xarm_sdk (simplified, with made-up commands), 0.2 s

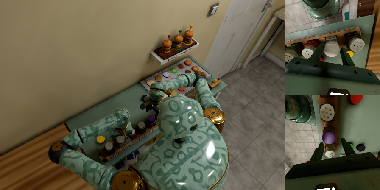R 351 -156 128, 0 -1 -100, 98 20 0, 56. L 340 74 97, 0 0 -100, 42 91 0, 55. Base. Camera -86 384 1144, 44 -44 -78, -62 -78 9
right.set_servo_cartesian([351.0, -155.6, 127.6, -179.9, 0.5, 101.7])
right.set_gripper_position(436)
left.set_servo_cartesian([340.3, 74.1, 96.7, 180.0, -0.1, 155.5])
left.set_gripper_position(422)
base.move(0.0, 0.0, 0.0)

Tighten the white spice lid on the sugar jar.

right.set_servo_cartesian([365.6, -168.7, 127.2, -180.0, 0.5, 129.9])
left.set_servo_cartesian([339.8, 73.8, 97.3, 179.9, -0.1, 184.1])
base.move(0.1, 0.1, 0.0)
